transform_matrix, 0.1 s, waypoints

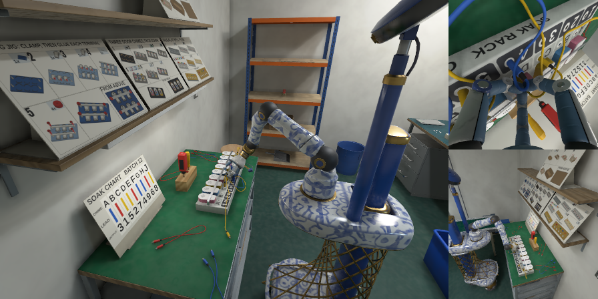R 541 -188 70, 50 52 -69, 47 51 72, 1, tips 0 -8 131, 8 3 134, -8 3 134. Base. Camera 247 990 837, 23 -87 -43, -97 -26 0
matrix: -0.727 0.469 0.501 0.541 0.686 0.505 0.523 -0.188 -0.008 0.724 -0.690 0.070; gripper: 0.001; thumb: 0.000 -0.008 0.131; index: 0.008 0.003 0.134; middle: -0.008 0.003 0.134
base: 0.000 0.000 0.000

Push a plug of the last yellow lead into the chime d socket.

matrix: -0.727 0.471 0.500 0.542 0.687 0.506 0.521 -0.188 -0.008 0.722 -0.691 0.067; gripper: 0.000; thumb: 0.000 -0.005 0.128; index: -0.005 -0.003 0.125; middle: 0.005 -0.003 0.124
